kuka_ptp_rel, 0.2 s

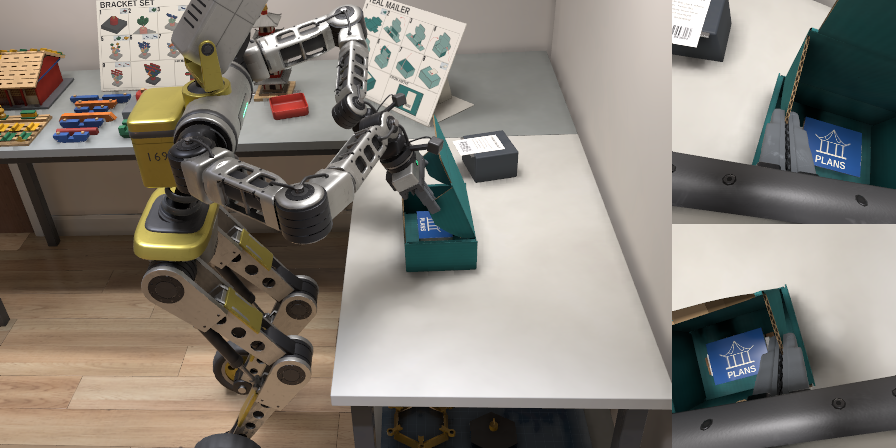R joints 93 45 -89 113 65 -82 74, 504 -163 161, 50 -2 -87, -7 -100 -2, 2. L joints 103 19 -109 115 48 -82 110, 490 32 151, 74 4 -67, 7 -100 3, 2. Torso joints 315. Base. Camera 421 -1426 1017, -8 81 -58, 100 4 -8

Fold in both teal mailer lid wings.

R: PTP_REL {A1 -3.66, A2 3.44, A3 -3.79, A4 9.40, A5 -16.06, A6 2.66, A7 8.10}
R: GRIP(1.2)
L: PTP_REL {A1 -2.47, A2 -2.88, A3 -7.92, A4 4.77, A5 -15.52, A6 -5.53, A7 10.47}
L: GRIP(0.1)
SET_torso({t1 1.7})
